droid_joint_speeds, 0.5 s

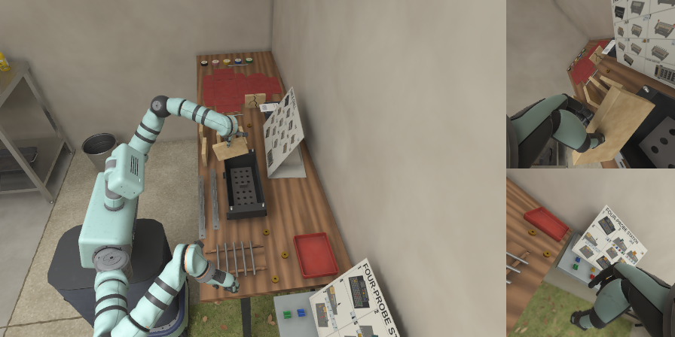R joints 103 104 -54 120 122 -110 97, 491 -352 1050, 0 0 -100, 94 -34 0, 31, tips 13 9 104, 13 69 105, 5 37 62. L joints 161 60 -137 86 158 -130 166, 545 312 1075, -6 0 -100, 2 -100 0, 15, tips 13 -25 104, 19 -52 106, 4 -53 105. Torso joints 124. Base. Camera 523 -783 2026, 9 69 -72, 99 -13 0

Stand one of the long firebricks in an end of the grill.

[0.00, 0.00, 0.00, 0.00, 0.00, 0.00, 0.00, 0.62, 0.000, 0.000, 0.000, 0.000, 0.000, 0.000, 0.000, 0.000, 0.000, -0.09, -0.03, 0.05, -0.06, -0.10, 0.09, -0.02, 1.00, 0.000, -0.002, -0.002, 0.000, 0.001, -0.002, 0.000, 0.000, 0.000, 0.000, 0.000, 0.000, 0.000]
